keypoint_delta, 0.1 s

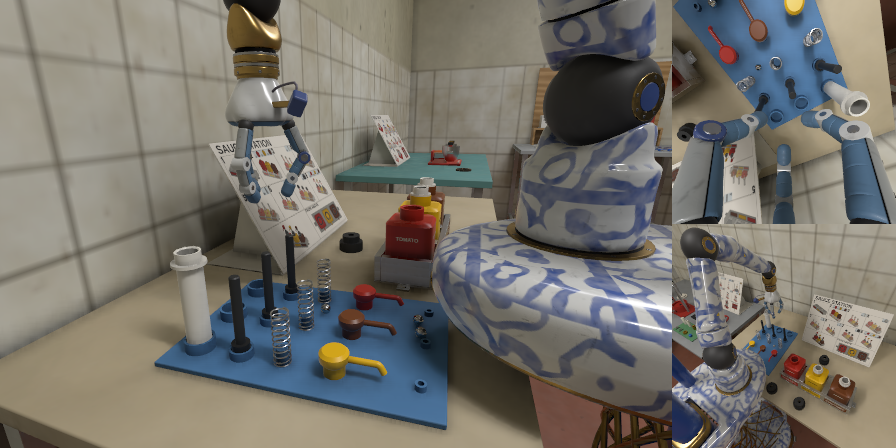R -105 100 520, 0 100 0, -98 0 -20, 45, tips 0 -30 146, 27 15 146, -26 15 147. Base. Camera 314, 0 29 96, 100 2 0

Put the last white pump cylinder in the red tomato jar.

R455505458495501498503501500t500500500i500500500m500500500 B500500500
